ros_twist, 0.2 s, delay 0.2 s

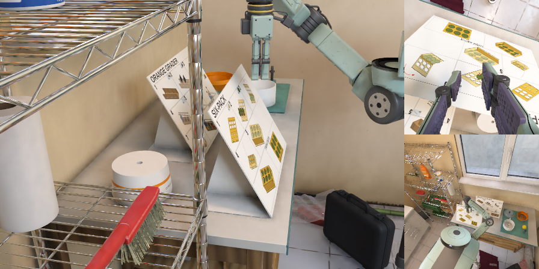R 565 146 294, 0 0 -100, -44 90 0, 32. Base. Camera 267 1219 602, 36 -84 -40, -92 -39 -3

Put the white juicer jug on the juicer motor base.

twist: {linear: {x: 0.000, y: 0.000, z: 0.000}, angular: {x: 0.00, y: 0.00, z: 0.00}}
gripper: {position: 0.032}
cmd_vel: {linear: {x: 0.029, y: -0.083}, angular: {z: 0.00}}
